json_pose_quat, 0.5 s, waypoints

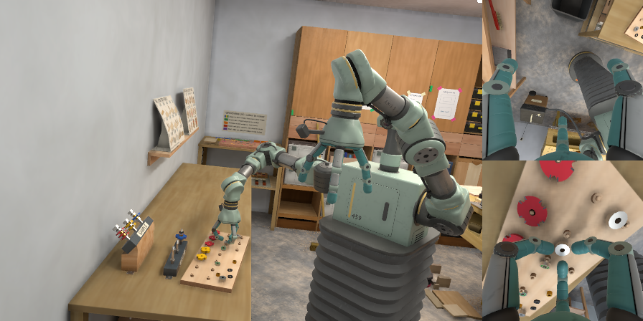R 230 -530 35, 0 0 -100, -67 74 0, 30, tips 0 -23 132, 20 12 132, -20 11 132. L 561 114 503, 0 0 -100, 0 -100 0, 142, tips 0 82 147, 71 -41 147, -71 -41 147. Base. Camera 1254 514 711, -69 -69 -22, -72 69 10
{"right": {"position": [0.230, -0.530, 0.035], "rotation": [0.001, 0.361, -0.932, 0.000], "gripper": 0.030, "thumb": [0.000, -0.023, 0.132], "index": [0.020, 0.012, 0.132], "middle": [-0.020, 0.011, 0.132]}, "left": {"position": [0.561, 0.114, 0.503], "rotation": [0.000, -1.000, 0.000, 0.000], "gripper": 0.142, "thumb": [0.000, 0.082, 0.147], "index": [0.071, -0.041, 0.147], "middle": [-0.071, -0.041, 0.147]}, "base": [0.000, 0.000, 0.000]}

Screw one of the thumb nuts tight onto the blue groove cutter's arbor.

{"right": {"position": [0.231, -0.530, 0.017], "index": [0.020, 0.011, 0.132]}, "base": [0.000, 0.000, 0.001]}
